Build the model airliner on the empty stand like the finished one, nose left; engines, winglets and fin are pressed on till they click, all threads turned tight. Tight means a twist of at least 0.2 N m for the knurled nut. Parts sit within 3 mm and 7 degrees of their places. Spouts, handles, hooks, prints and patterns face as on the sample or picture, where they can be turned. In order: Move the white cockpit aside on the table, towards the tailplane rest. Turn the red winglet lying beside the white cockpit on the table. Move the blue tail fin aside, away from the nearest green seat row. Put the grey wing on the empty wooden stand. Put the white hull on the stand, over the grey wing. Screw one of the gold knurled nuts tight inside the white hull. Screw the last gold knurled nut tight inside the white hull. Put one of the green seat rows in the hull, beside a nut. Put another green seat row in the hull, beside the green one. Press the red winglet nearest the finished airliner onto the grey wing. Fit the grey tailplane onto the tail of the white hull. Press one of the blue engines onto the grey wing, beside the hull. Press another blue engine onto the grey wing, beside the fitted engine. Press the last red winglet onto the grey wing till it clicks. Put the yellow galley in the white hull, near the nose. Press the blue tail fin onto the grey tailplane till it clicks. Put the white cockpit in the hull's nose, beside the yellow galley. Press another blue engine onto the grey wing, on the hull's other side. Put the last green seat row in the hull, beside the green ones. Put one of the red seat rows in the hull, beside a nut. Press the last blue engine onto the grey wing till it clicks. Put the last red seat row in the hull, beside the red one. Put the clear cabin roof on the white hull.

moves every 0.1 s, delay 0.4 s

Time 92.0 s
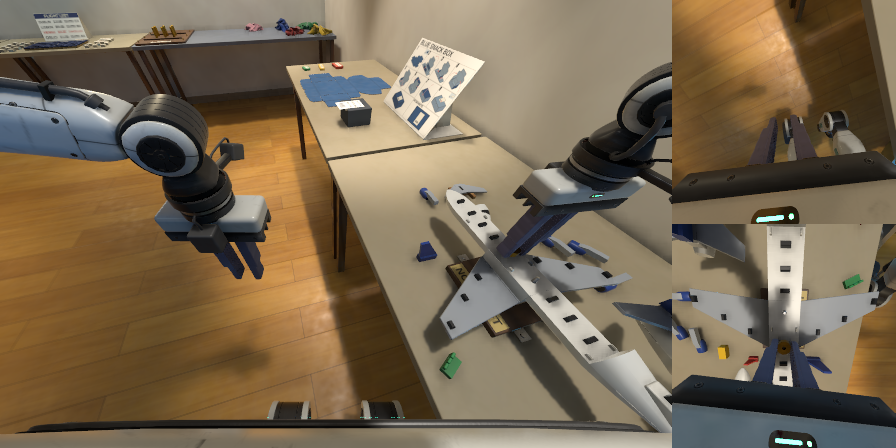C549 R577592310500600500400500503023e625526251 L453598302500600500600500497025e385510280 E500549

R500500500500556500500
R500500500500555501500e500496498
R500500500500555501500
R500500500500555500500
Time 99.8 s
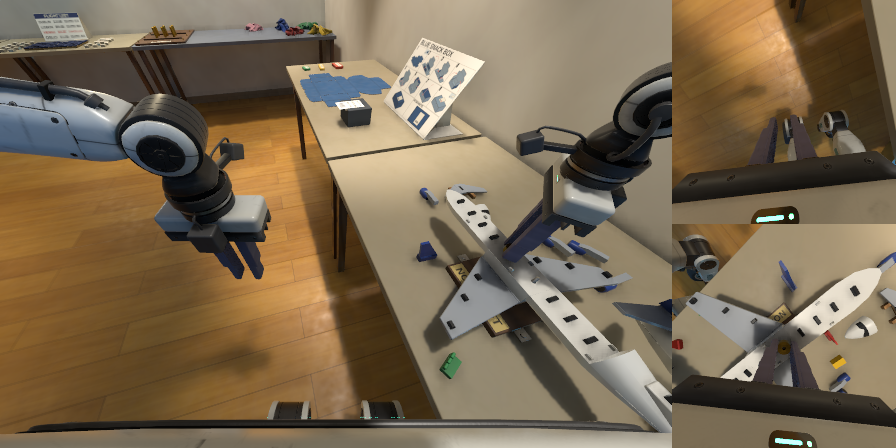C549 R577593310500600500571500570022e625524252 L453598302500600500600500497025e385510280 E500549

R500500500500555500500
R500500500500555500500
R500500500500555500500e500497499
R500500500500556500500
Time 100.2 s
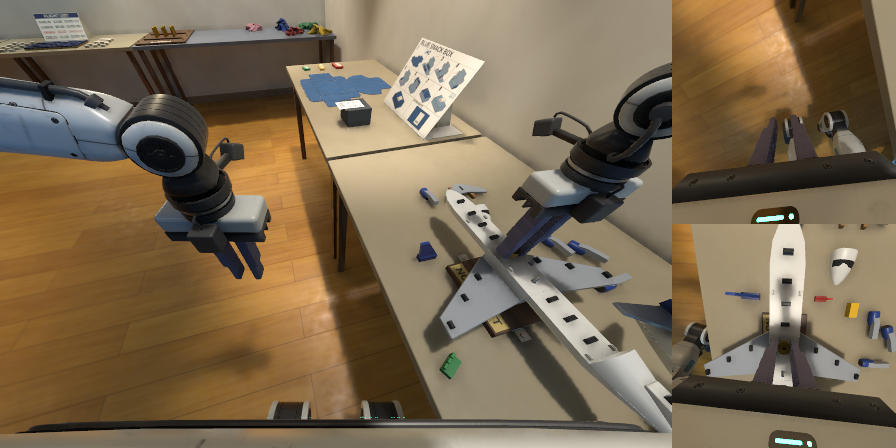C549 R577593310500600500600500494022e624523252 L453598302500600500600500497025e385510280 E500549

R500500500500556500500
R500500500501555500500e500497498
R500500500501555500500
R500500500500555500500
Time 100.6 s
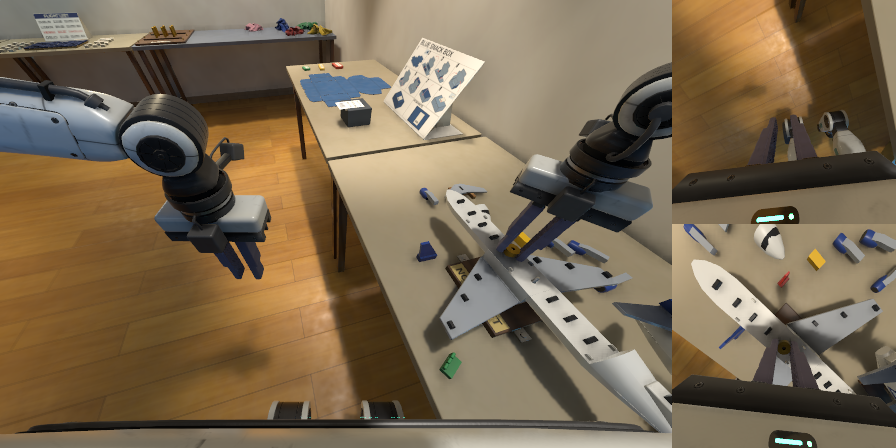C549 R577593310500600500562500421022e624523252 L453598302500600500600500497025e385510280 E500549

R500500500500553500500
R500500500500536500500e500497499
R500500500500514500500
R500500500500503500500
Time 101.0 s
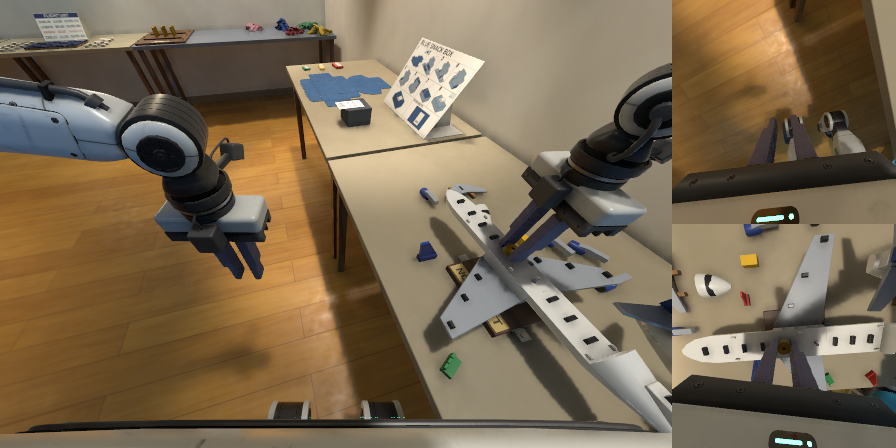C549 R577593310500600500482500402022e624522251 L453598302500600500600500497025e385510280 E500549

hold
R500500500500500500510
R500500500500500500509
hold
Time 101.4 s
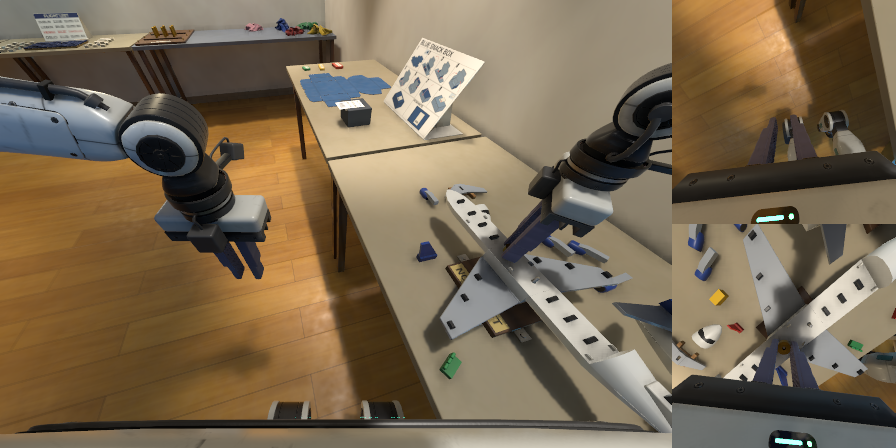C549 R577593310500600500442500418022e624521251 L453598302500600500600500497025e385510280 E500549

hold
R500500500500498500500
R500500500500481500500
R500500500500459500500
R500500500500447500500e501501499
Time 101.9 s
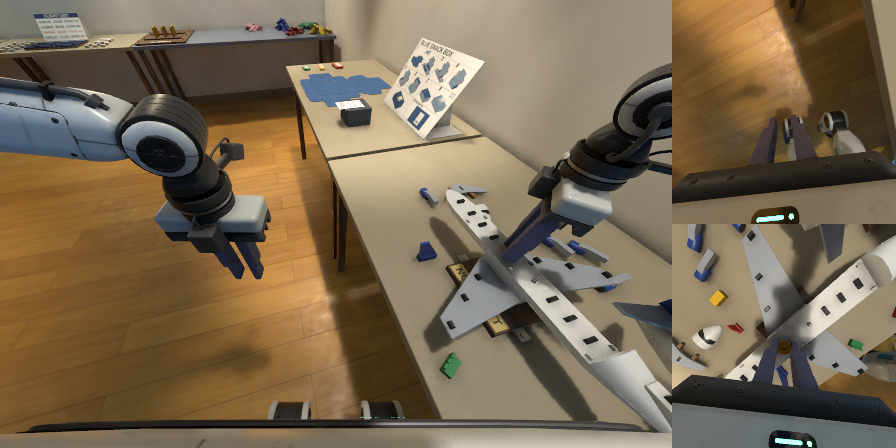C549 R577593310500600500442500418032e624521251 L453598302500600500600500497025e385510280 E500549

R501500500500445500500
R500500500500445500500
R500500500500445500500
R500500500501445500500e500500499
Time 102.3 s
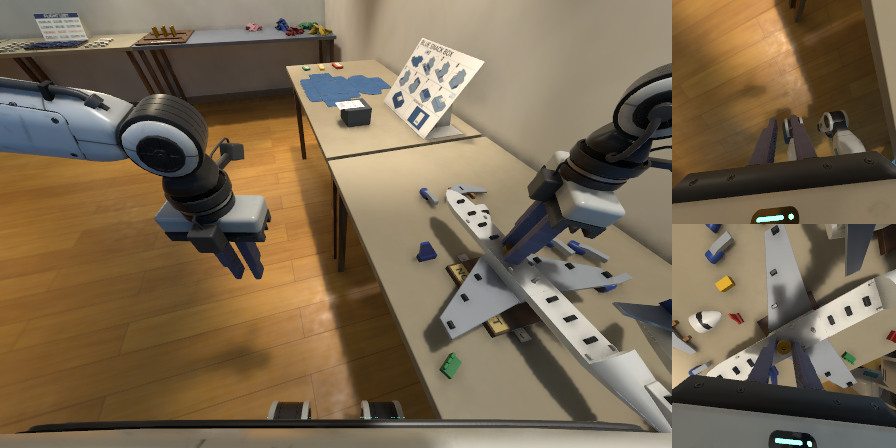C549 R577593310500600500480500402031e624522251 L453598302500600500600500497025e385510280 E500549

R500500500501445500500
R500500500500445500500
R500500500500445500500
R500500501500445500500e500500500
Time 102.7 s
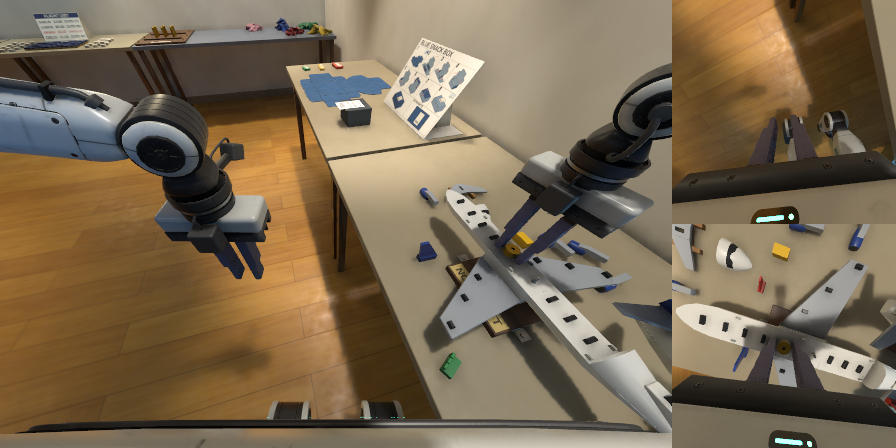C549 R577593310500600500560500420031e624523251 L453598302500600500600500497025e385510280 E500549

R500500500500445500500
R500500500500445500500
R501500500500445500500
R500500500500444500500e500499500
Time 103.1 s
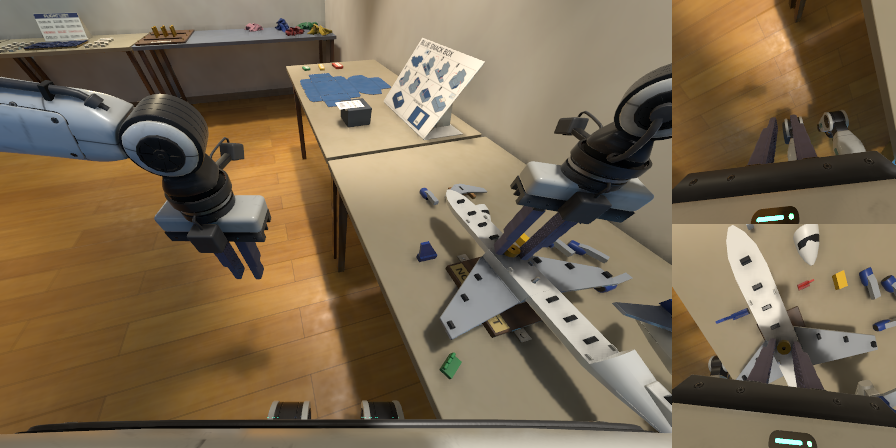C549 R577593310500600500600500492031e625523251 L453598302500600500600500497025e385510279 E500549

R500500500500445500500
R500500500500445500500
R500500500500445500500
R500500500500445500500e500500500
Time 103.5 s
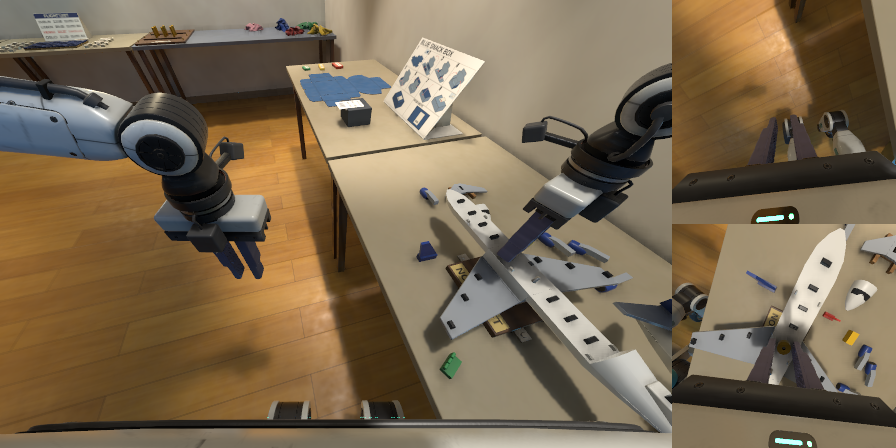C549 R577593310500600500572500569031e625524251 L453598302500600500600500497025e385510279 E500549

R500500500500445500500
R499500500500445500500
R500500500500445500500e500499500
R500500500500445500500
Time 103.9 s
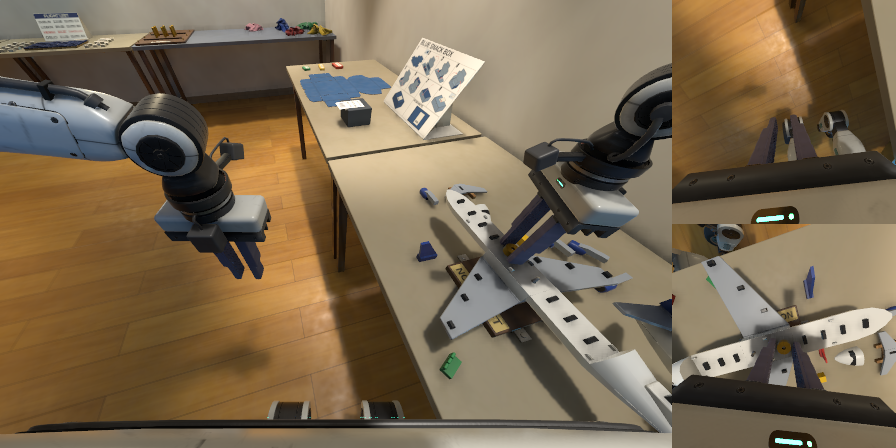C549 R577593310500600500496500600031e625525251 L453598302500600500600500497025e385510280 E500549

R500500500501445500500
R500501500500445499500
R500500500500446499481
R500500500500463500500e499499501
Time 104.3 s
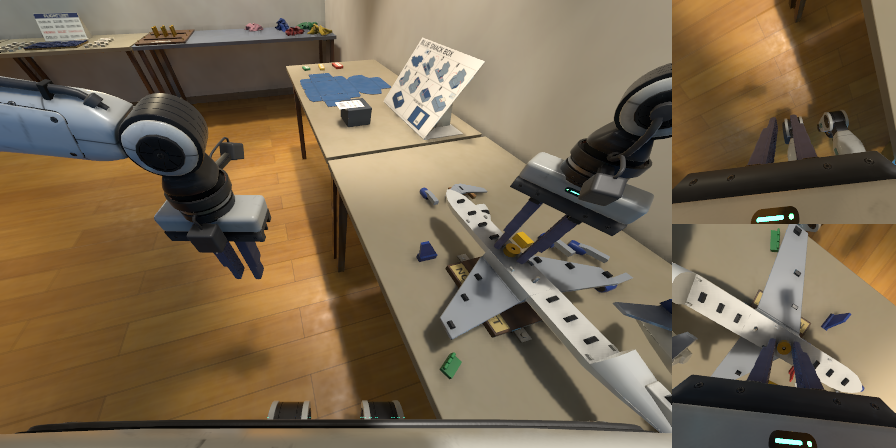C549 R577593310500600500423500563031e625525252 L453598302500600500600500497025e385510279 E500549

R501500500500486500500
hold
R500500500
hold
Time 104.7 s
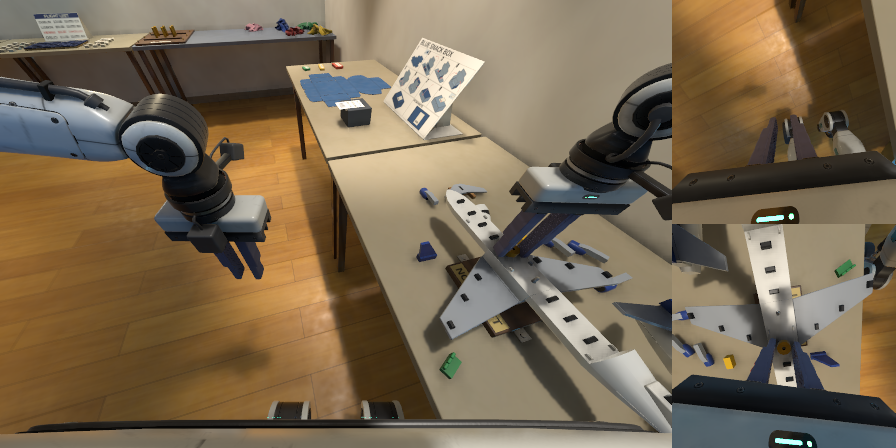C549 R577593310500600500401500488031e625526252 L453598302500600500600500497025e385510280 E500549

R500500500500502500500
R500500500500519500500
R500500500500541500500
R500500500500552500500
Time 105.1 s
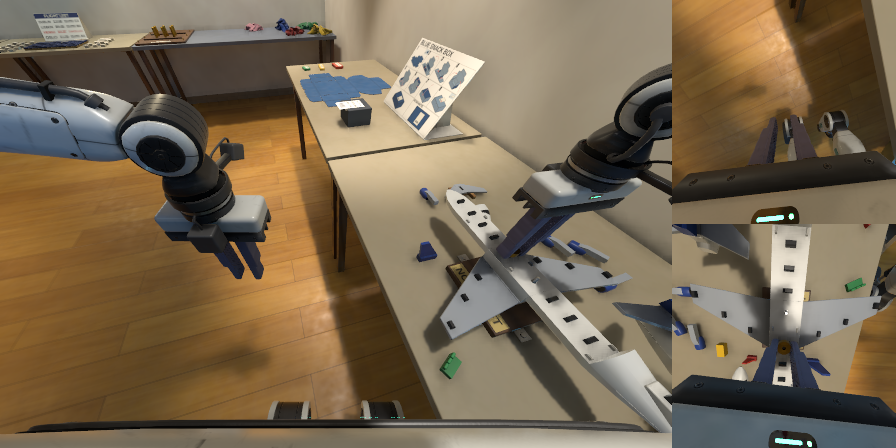C549 R577593310500600500401500483022e625526252 L453598302500600500600500497025e385510280 E500549

R500500500500555500500e500496499
R500500500500555500500
R500500500500555500500
R500500500500555500500
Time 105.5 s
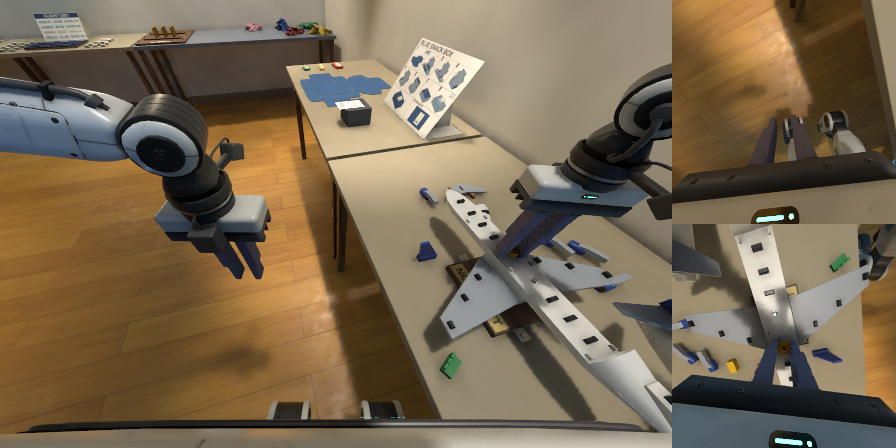C549 R577593310500600500406500534022e625526252 L453598302500600500600500497025e385510280 E500549

R500500500500555500500e500497499
R500500500500555500500
R500500500500556500500
R500500500500556500500
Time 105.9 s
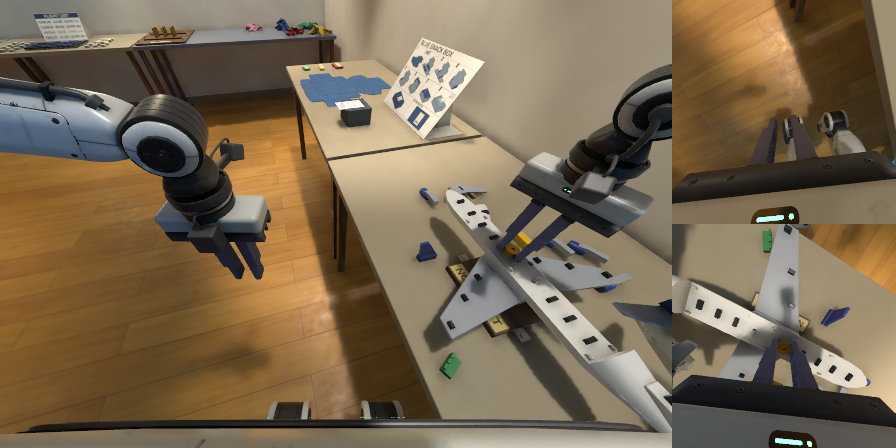C549 R577593310500600500463500593022e625525252 L453598302500600500600500497025e385510280 E500549

R500500500500555500500e500497499
R500500500501555500500
R500500500501555500500
R500500500500555500500e500497499
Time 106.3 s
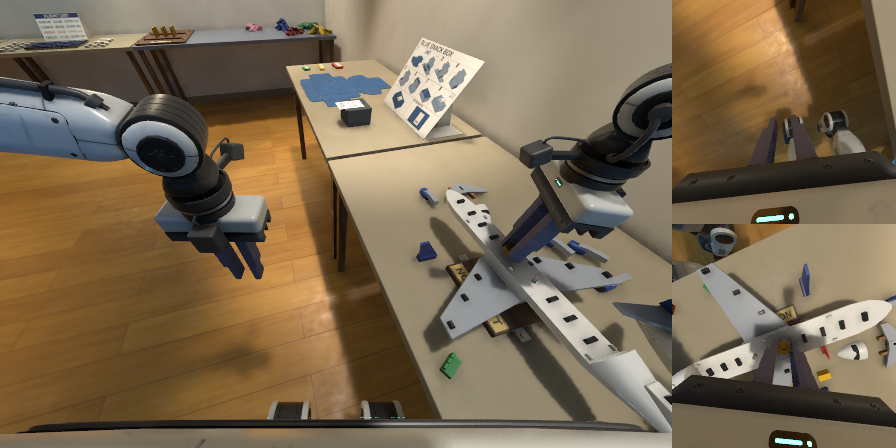C549 R577593310500600500545500589022e625525252 L453598302500600500600500497025e385510280 E500549

R500500500500555500500
R500500500501555500500
R500500500501555500500
R500500500500555500500e500496499
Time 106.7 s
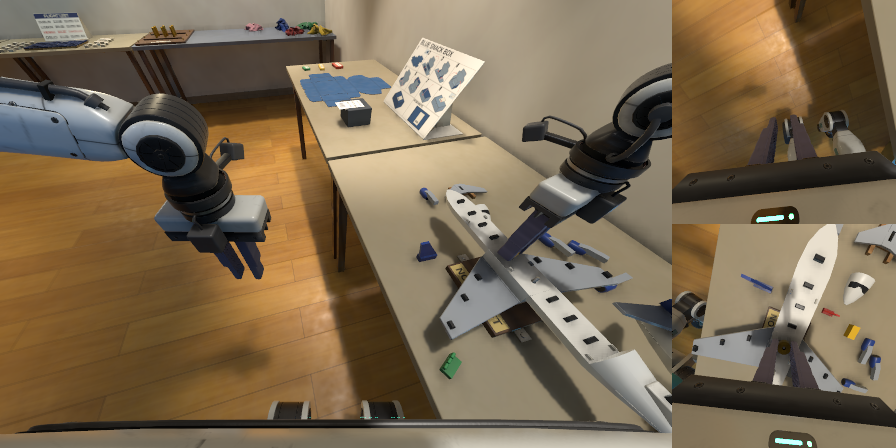C549 R577593310500600500597500526022e625523252 L453598302500600500600500497025e385510280 E500549

R500500500500556500500
R500500500500556500500
R500500500500555500500
R500500500500555500500e500498499
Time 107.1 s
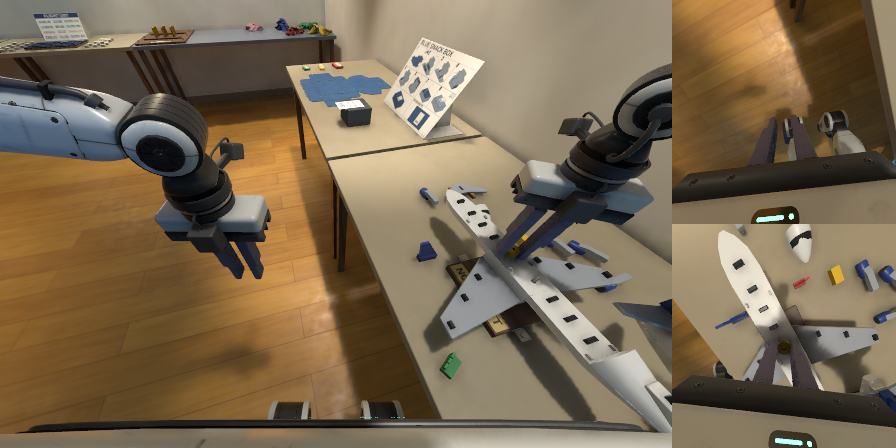C549 R577593310500600500583500445022e624523251 L453598302500600500600500497025e385510280 E500549

R500500500501555500500
R500500500501555500500e500496498
R500500500500554500500
R500500500500536500500
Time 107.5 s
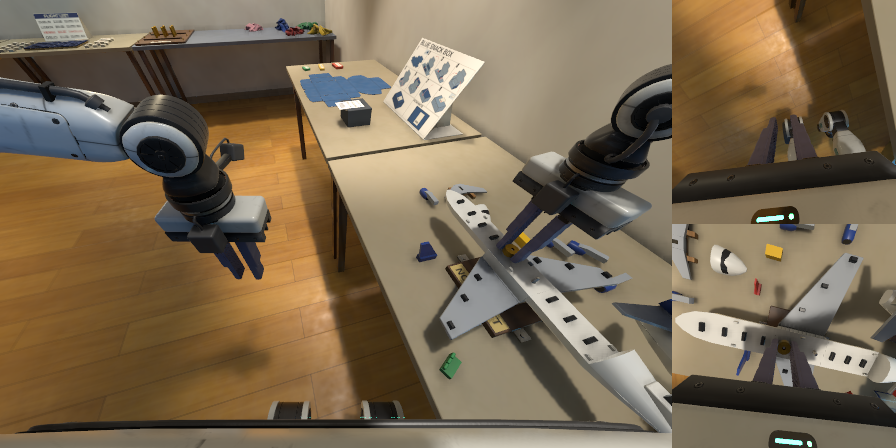C549 R577593310500600500514500401022e624522252 L453598302500600500600500497025e385510280 E500549

R500500500500514500500
hold
hold
R500500500500500500510
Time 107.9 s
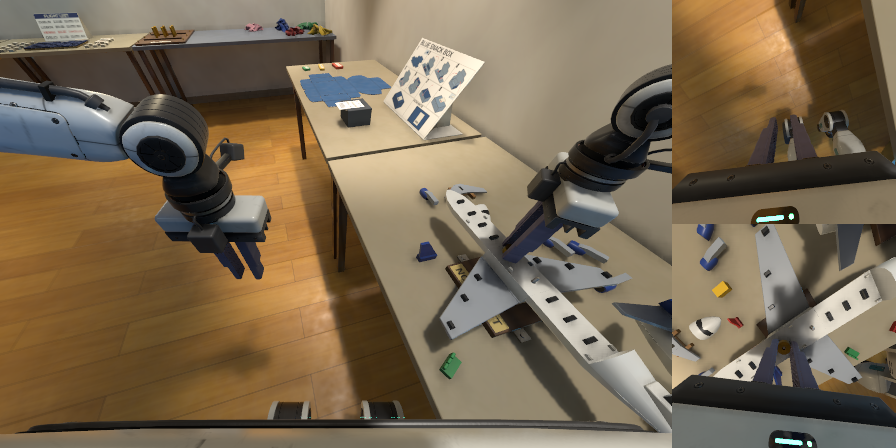C549 R577593310500600500445500417022e624521251 L453598302500600500600500497025e385510280 E500549

R500500500500500500509
hold
hold
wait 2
R500500500500498500500
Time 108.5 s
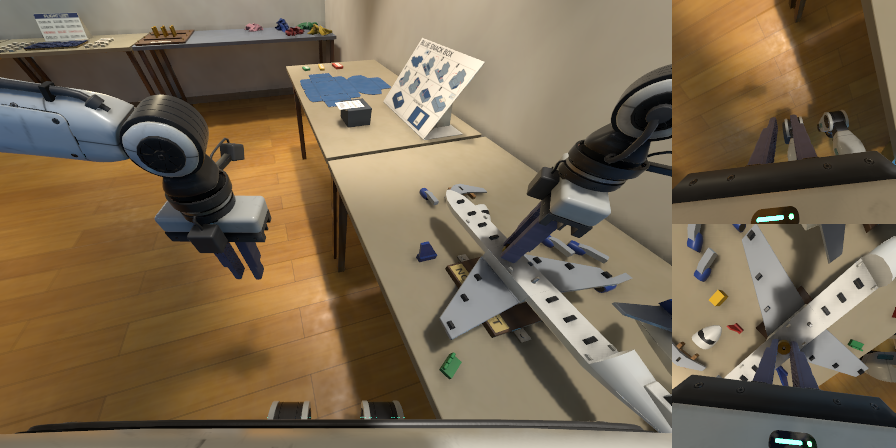C549 R577593310500600500442500418022e624521251 L453598302500600500600500497025e385510280 E500549

R500500500500481500500
R500500500500459500500
R501500500500447500500e500499499
R501500500500445500500
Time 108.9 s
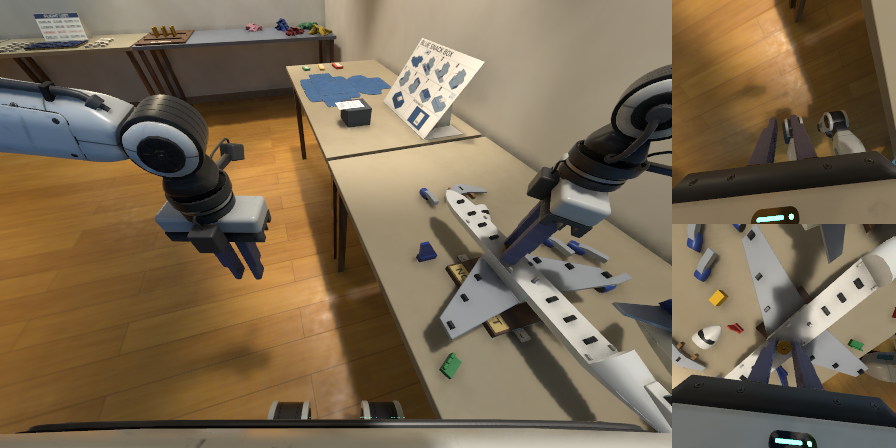C549 R577593310500600500443500418031e624521251 L453598302500600500600500497025e385510280 E500549

R500499500500445500500
R500500500500445500500
R500501500500445500500
R500500500501445500500e500500499
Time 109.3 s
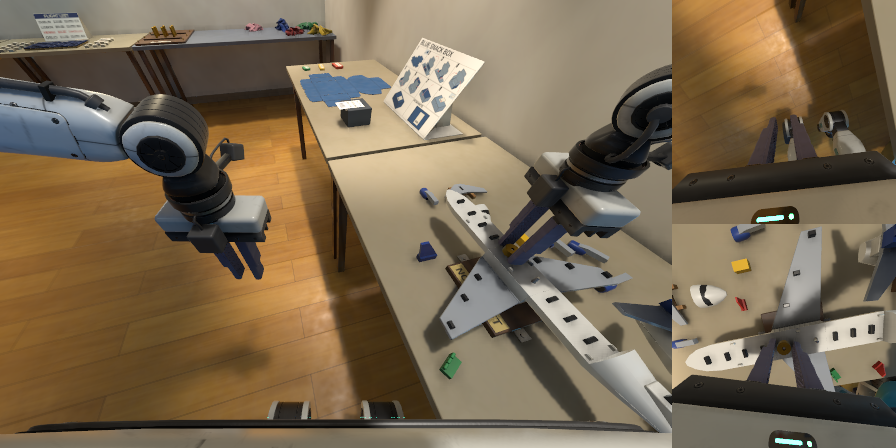C549 R577593310500600500512500401031e624522251 L453598302500600500600500497025e385510280 E500549

R500500500500445500500
R500500500500445500500
R500500500500445500500
R500500500500445500500e500500500
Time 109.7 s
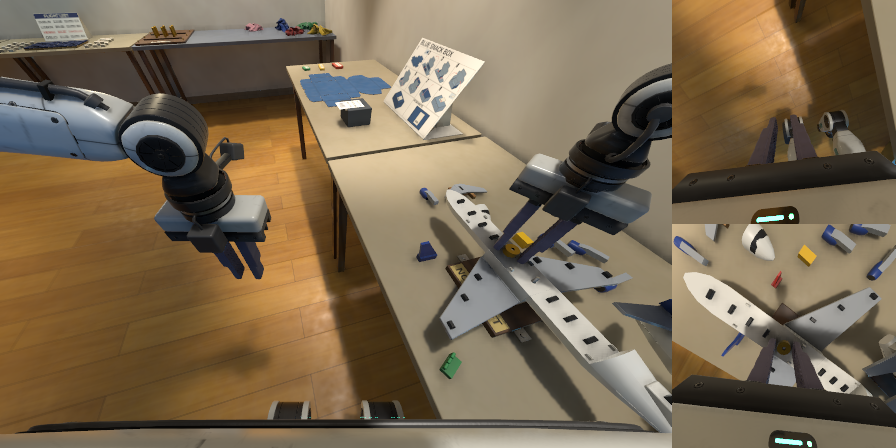C549 R577593310500600500582500443031e624523251 L453598302500600500600500497025e385510279 E500549

R500500500500445500500
R500500500500445500500
R500500500500445500500
R500500500500445500500e500500500
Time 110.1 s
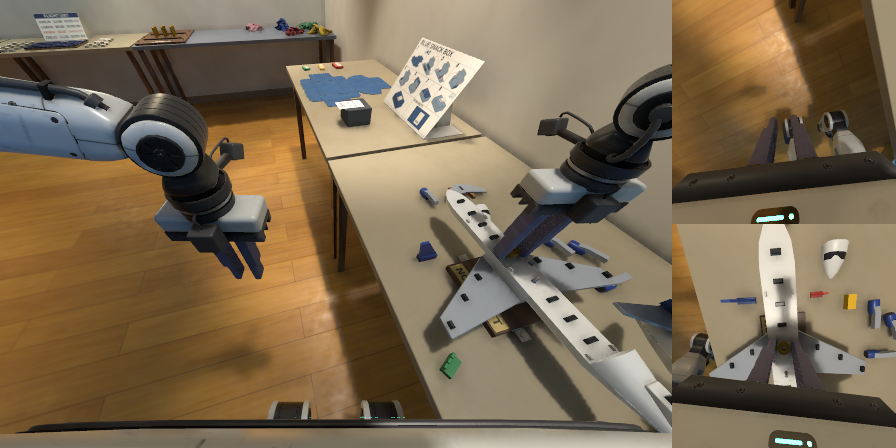C549 R577593310500600500597500524031e625524251 L453598302500600500600500497025e385510280 E500549

R500500500500445500500
R500500500500444500500
R500500500500444500500
R500500500500445500500e499499501
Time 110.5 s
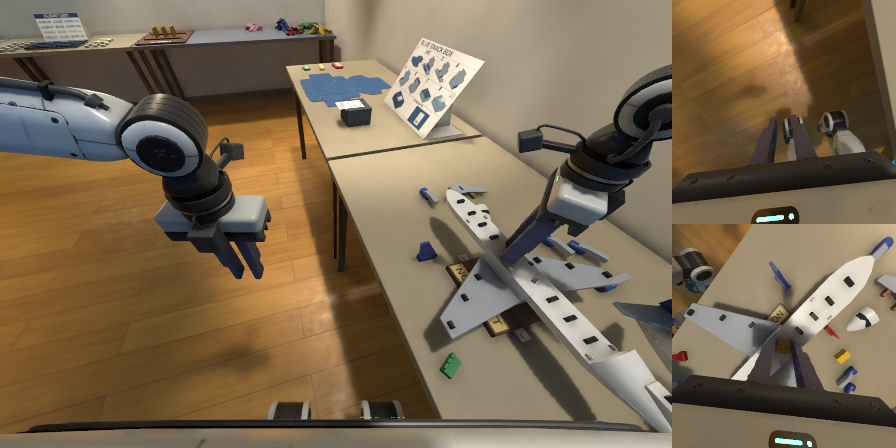C549 R577593310500600500547500588031e625525251 L453598302500600500600500497025e385510280 E500549

R500500500500445500500
R500500500500445500500
R500500500500445499500
R500500501500445499500e499499502
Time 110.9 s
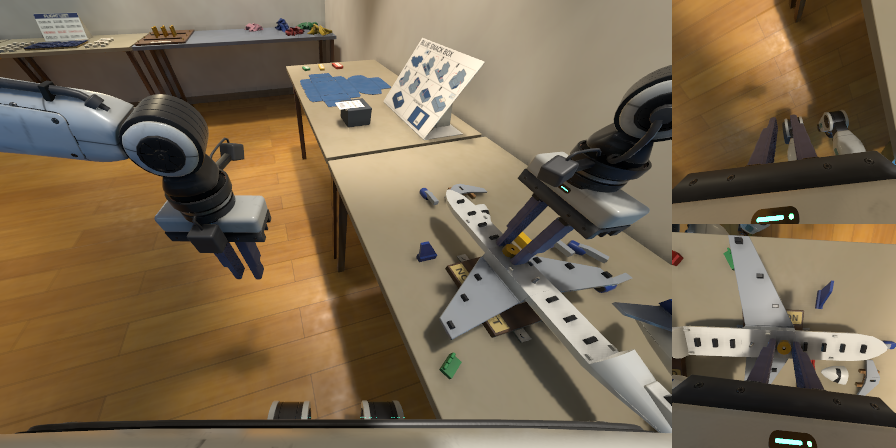C549 R577593310500600500464500593031e625525251 L453598302500600500600500497025e385510280 E500549

R500500500500445500500
R500500500500447500481
R500500499500464500500
R500500500500486500500
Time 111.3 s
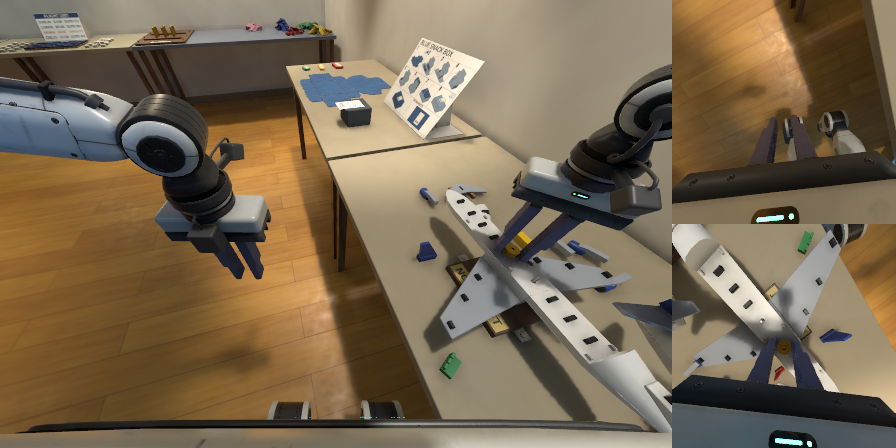C549 R577593310500600500406500535031e625526252 L453598302500600500600500497025e385510280 E500549

hold
hold
hold
R500500500500522500500e499496500
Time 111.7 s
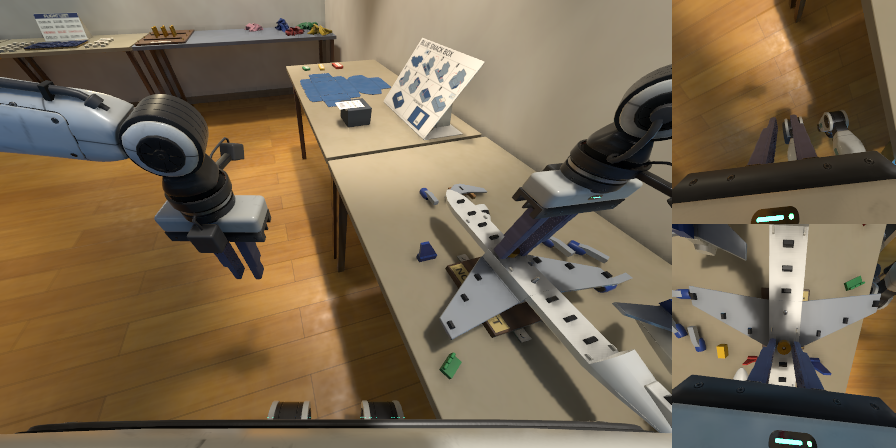C549 R577593310500600500402500483023e625527252 L453598302500600500600500497025e385510280 E500549

R500500500500544500500
R500500500500552500500
R500500500500552500500
R500500500500552500500e499497501
R500500500500553500500
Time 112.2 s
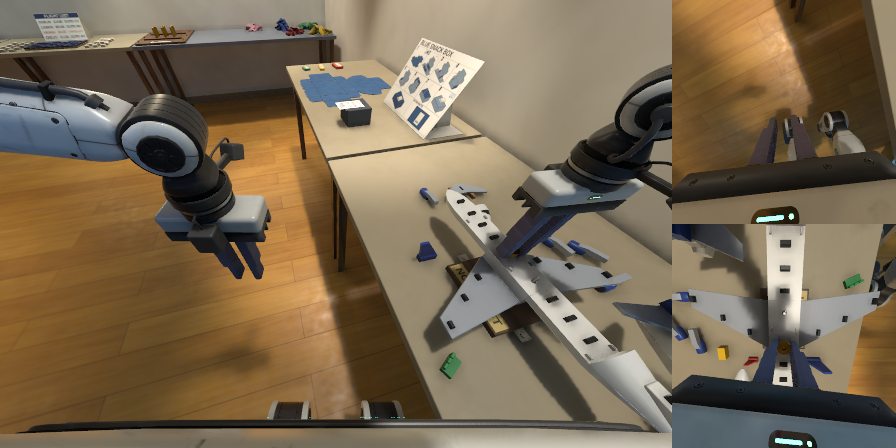C549 R577593310500600500400500506022e625526251 L453598302500600500600500497025e385510280 E500549

R500500500500553500500
R500500500500552500500e500497499
R500500500500552501500
R500500500500552501500
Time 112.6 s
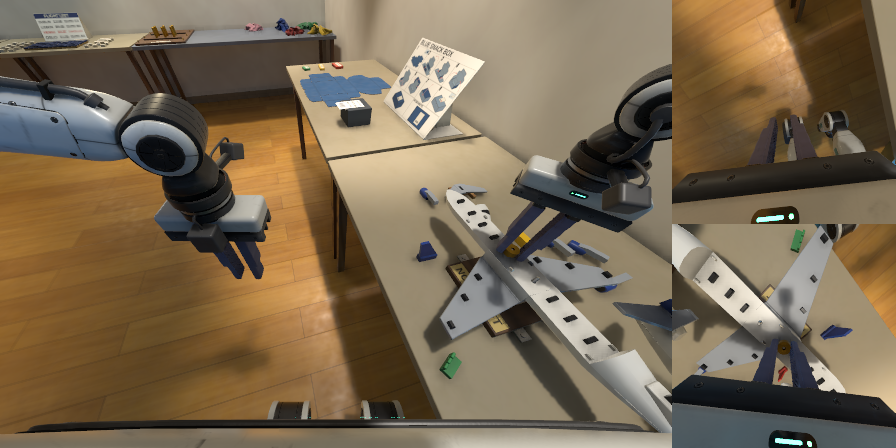C549 R577593310500600500435500576022e625525252 L453598302500600500600500497025e385510280 E500549

R500500500500553501500
R500500500500551500500e500497499
R500500500500544500500
R500500500500537500500
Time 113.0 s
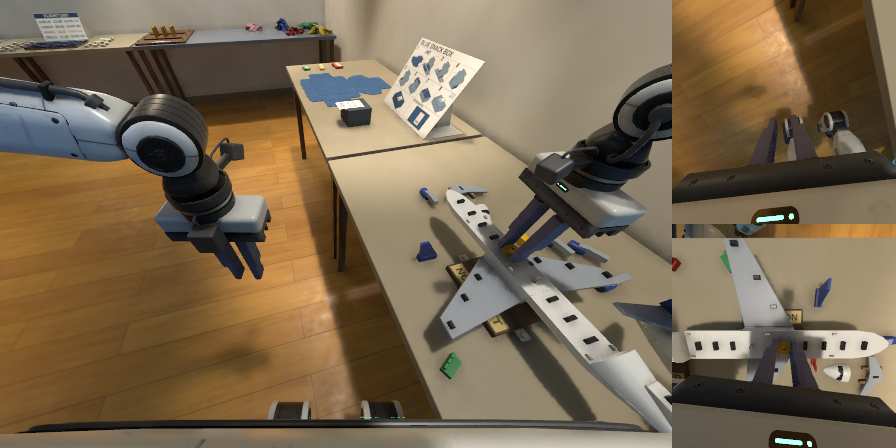C549 R577593310500600500509500600022e625525252 L453598302500600500600500497025e385510280 E500549

R500500500500533500500
R500500500500531500500
R500500500500524500500
R500500500500489500500
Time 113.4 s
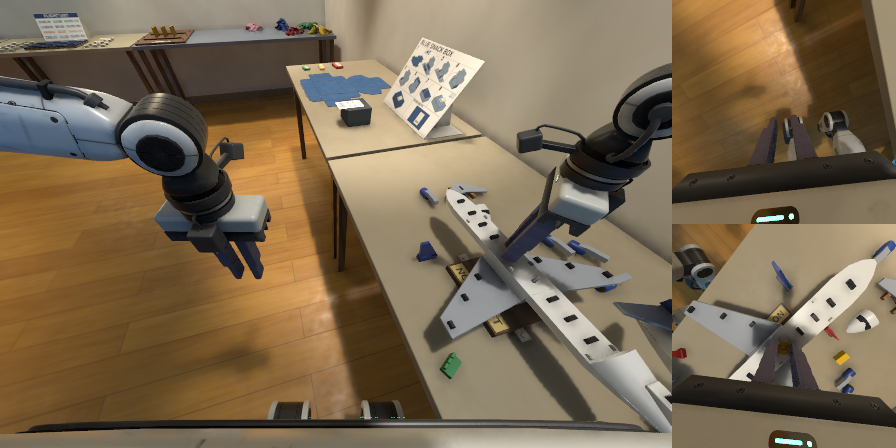C549 R577593310500600500572500569022e625524252 L453598302500600500600500497025e385510279 E500549

hold
hold
hold
hold
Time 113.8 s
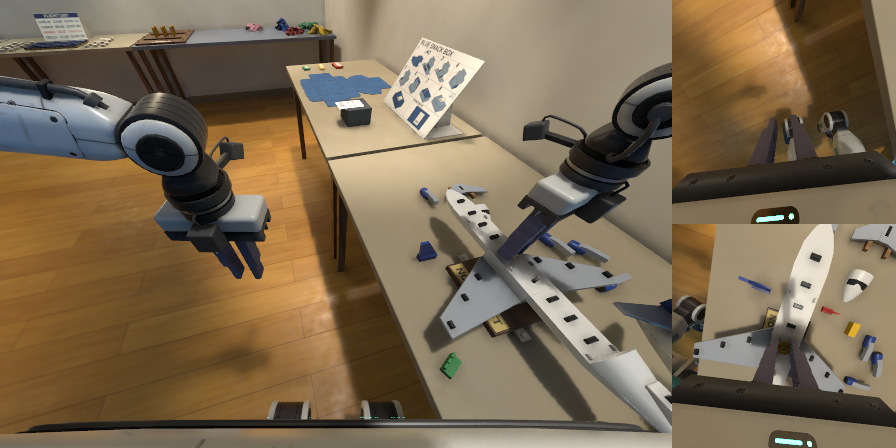C549 R577593310500600500591500541022e625524252 L453598302500600500600500497025e385510279 E500549

R500500500500508500500
R500500500500517500500
R500500500500523500500
R500500500500523500500e499496500
R500500500500515500500
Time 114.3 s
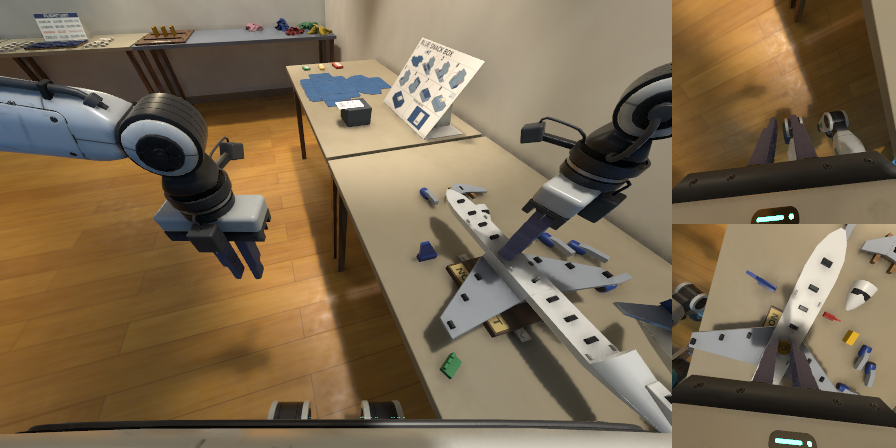C549 R577593310500600500585500552022e625525252 L453598302500600500600500497025e385510279 E500549

hold
hold
R500500500500502500510
R500500500500502500508
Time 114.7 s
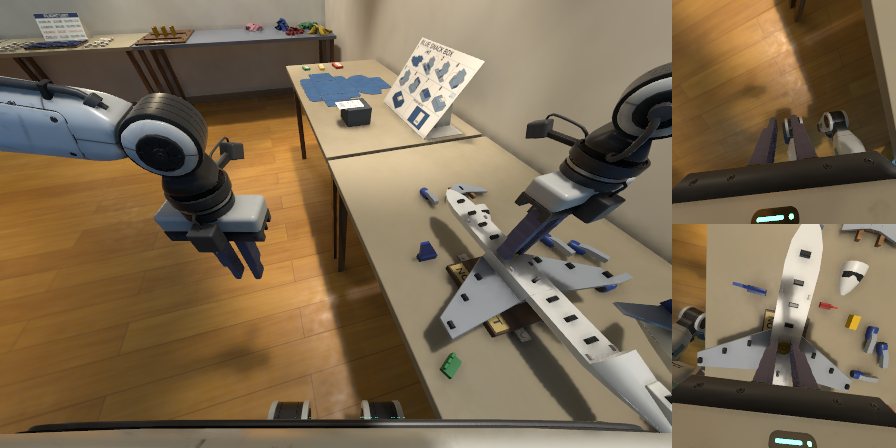C549 R577593310500600500597500526023e624524252 L453598302500600500600500497025e385510279 E500549

hold
hold
hold
hold
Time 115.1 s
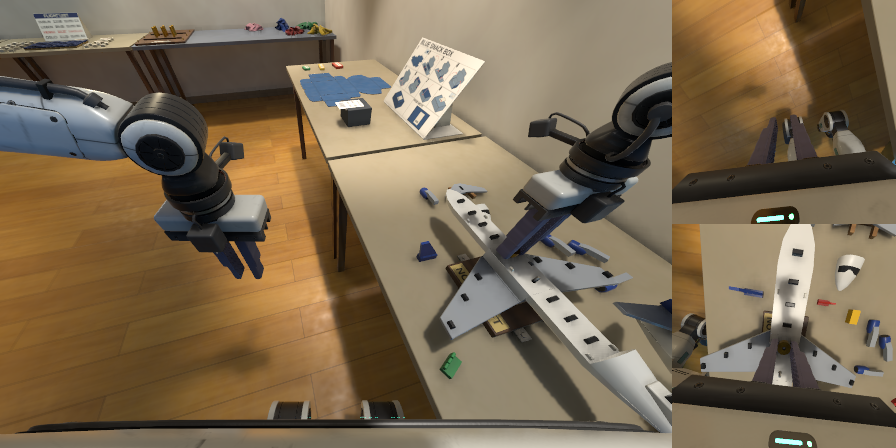C549 R577593310500600500597500524026e624524252 L453598302500600500600500497025e385510279 E500549

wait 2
R500492499 L500493500
R498483498 L500486500
R491474493 L500485500
R484468486 L500488500
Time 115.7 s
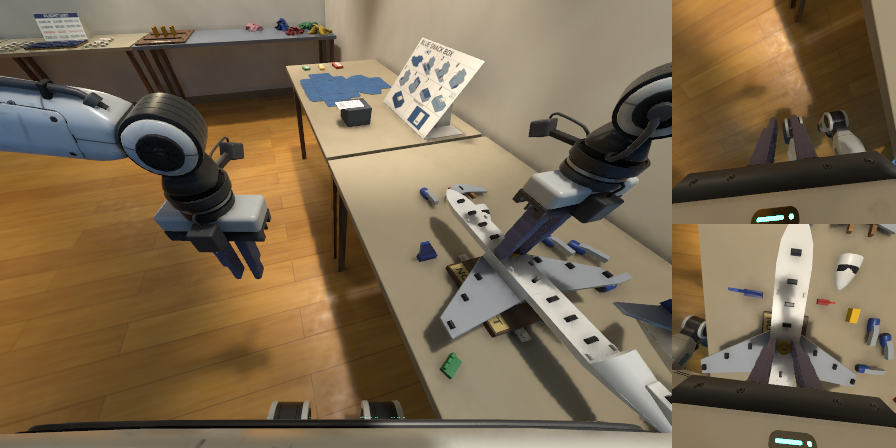C549 R577593310500600500597500523031e624524252 L453598302500600500600500497025e385510279 E500549

R476467479 L500493500
R471471475 L500498500
R473477477
R477482481e495485502
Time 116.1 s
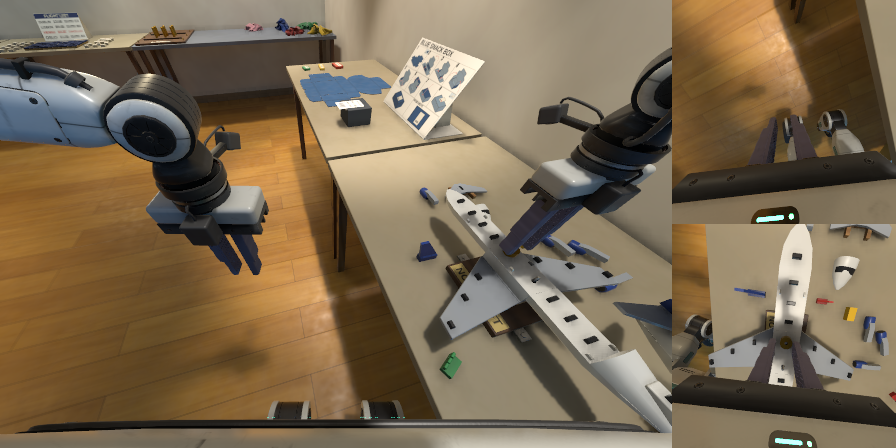C549 R574584307500600500597500522031e624521251 L453592302500600500600500497025e384508278 E500549

R484488486
R490493492
R496497496
R499499499
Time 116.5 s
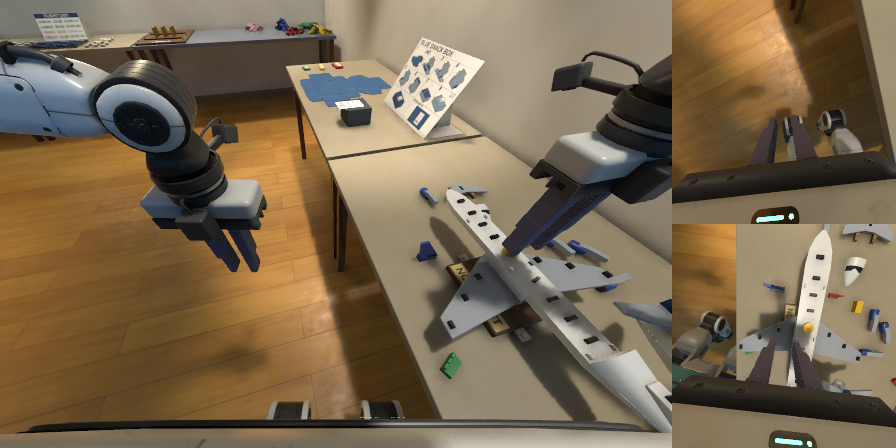C549 R563572298501600500597499523031e621514253 L453591302500600500600500497025e384508278 E500549

hold
hold
hold
hold
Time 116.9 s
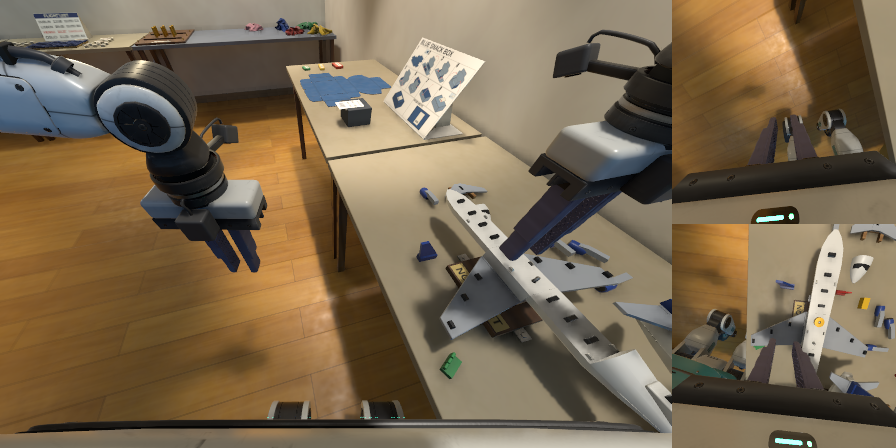C549 R559569294501600500597499522031e621512253 L453591302500600500600500497025e384508278 E500549

R500500501
hold
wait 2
B498500495
B494500483
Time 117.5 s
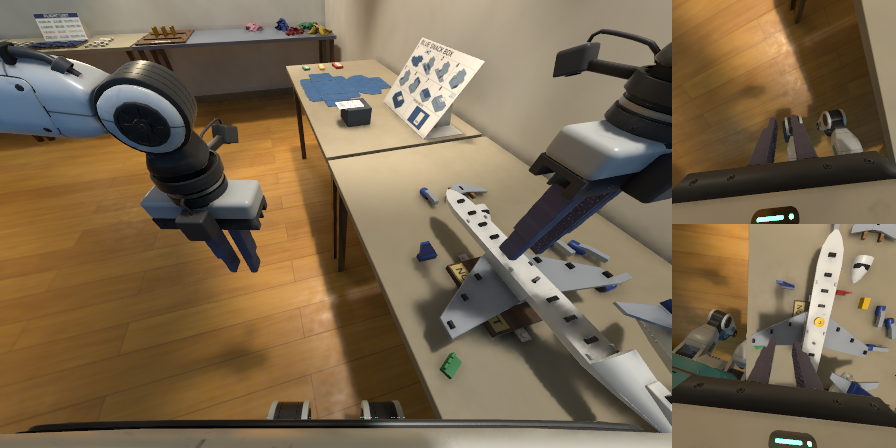C549 R559569295500600500597500523031e620512253 L453591302500600500600500497025e384508278 E500549

B491500471
B490500469
B494500480
B498500490
B499500488
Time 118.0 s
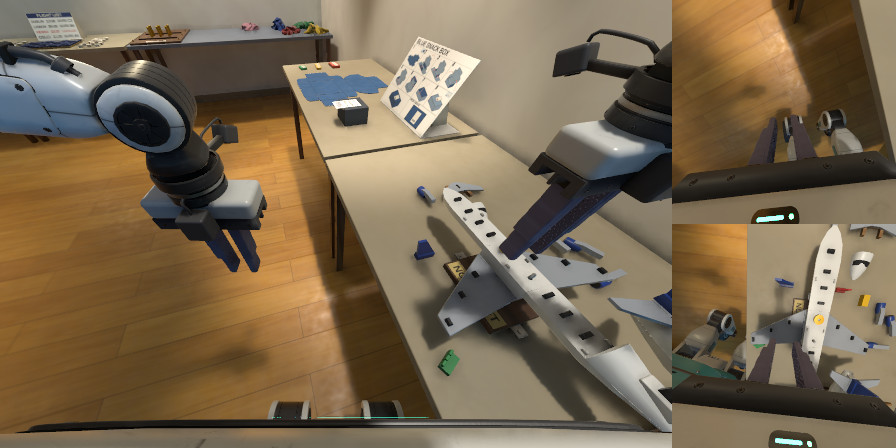C549 R559569295500600500597500523031e621512251 L453591302500600500600500497025e385508279 E500549

B498500476
B496500463
L501500500 B494501452
B493501443
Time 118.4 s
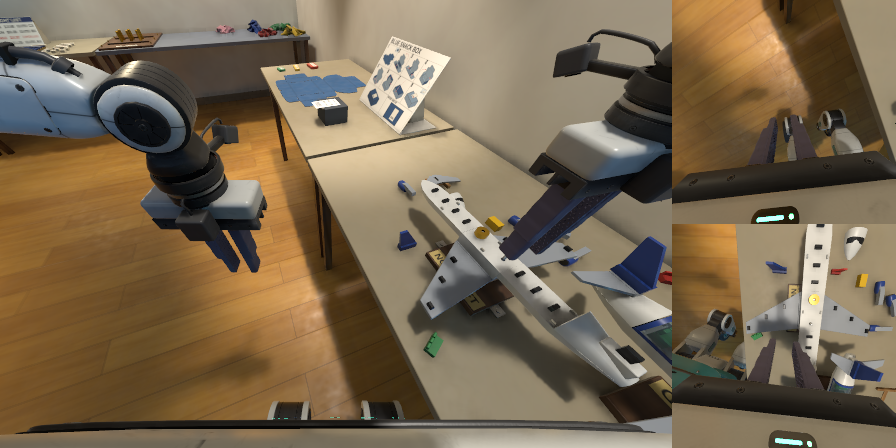C549 R559569295500600500597500523031e621512252 L453591302500600500600500497025e385508278 E500549

R501500499 L501500500 B493500435
B493500430
B492501427
B492501425
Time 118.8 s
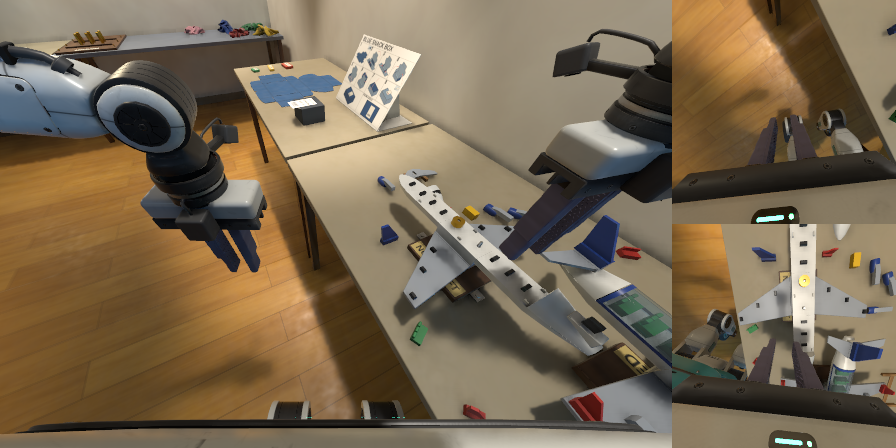C549 R559569295500600500597500522031e621512250 L453591302500600500600500497025e386508280 E500549

B492500425
B492500428
B493501433
B493501439
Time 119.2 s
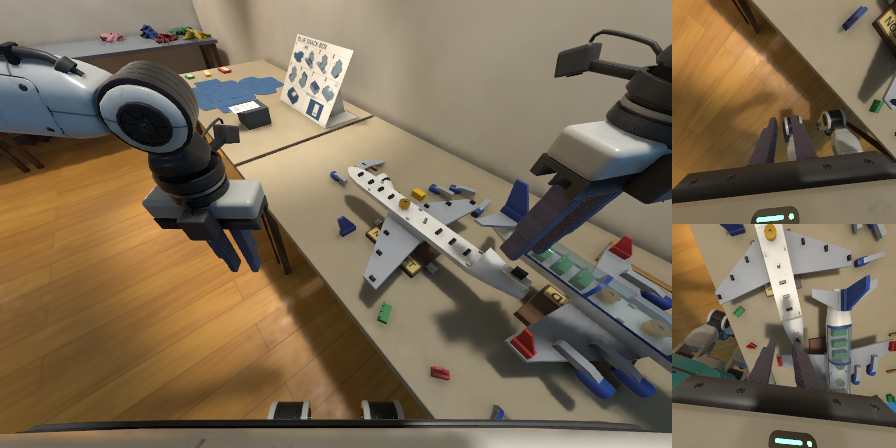C549 R559569295500600500597500523031e622513249 L454591302500600500600500497025e386508281 E500549

R499500500500500500500 B494500447
B495500457
B497500468
R499500501 L499500500 B498500480
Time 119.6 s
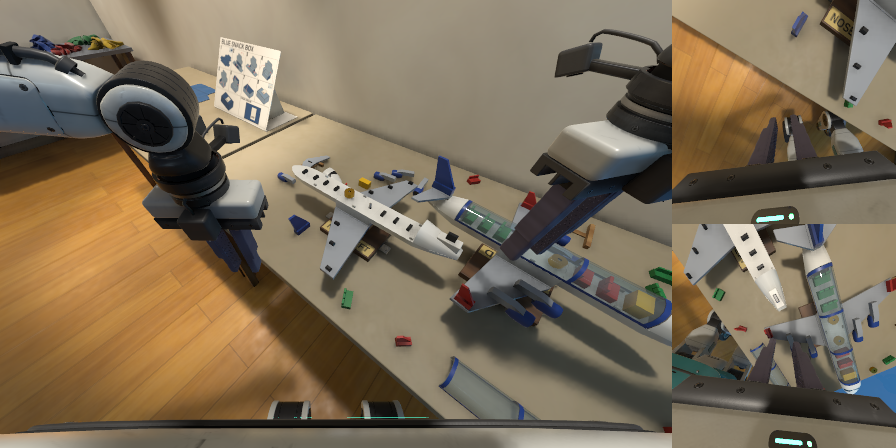C549 R559569295500600500597500523031e622513250 L454591302500600500600500497025e386508280 E500549

R499500501 L499500500 B499500492
L499500500
hold
hold
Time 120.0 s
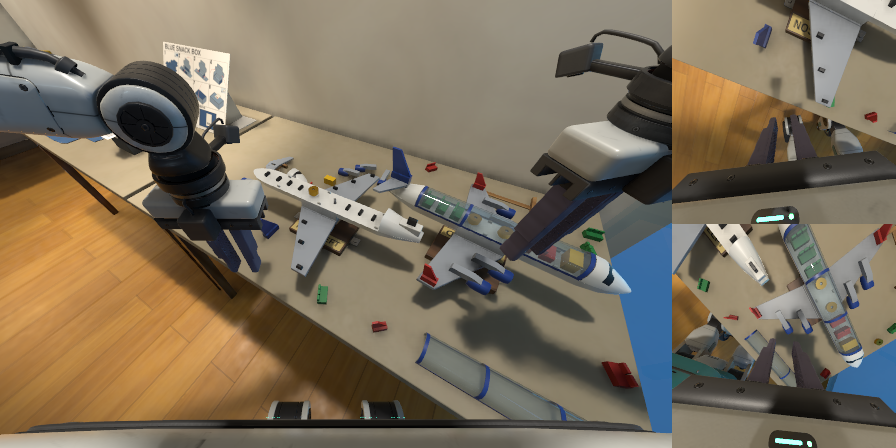C549 R559569294500600500597500523031e621513252 L454591302500600500600500497025e385508279 E500549

R500500500
hold
hold
R509501502500496500509 L493498502
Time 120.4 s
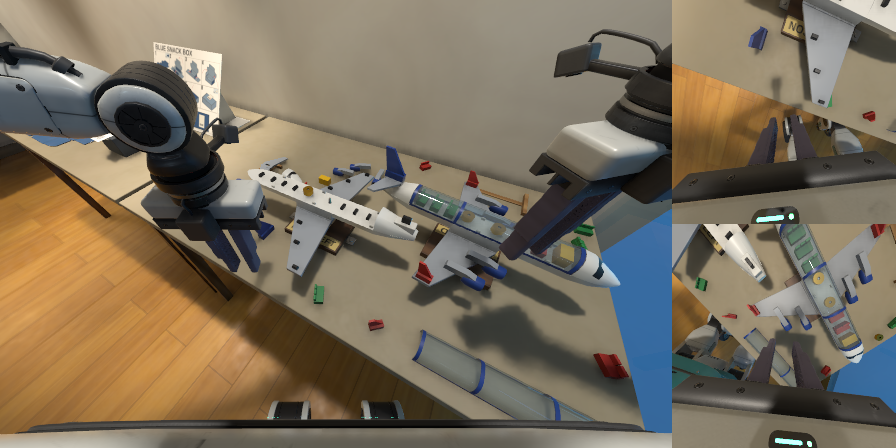C549 R559569295500600500597500523031e621513253 L453591302500600500600500497025e384508278 E500549

R520502505500491500500 L485495504
R534503509500485500500 L474492507
R546504512500479500500 L466490509
R554506514500476500500 L466490509e480505478
R557507515500475499500 L470492507
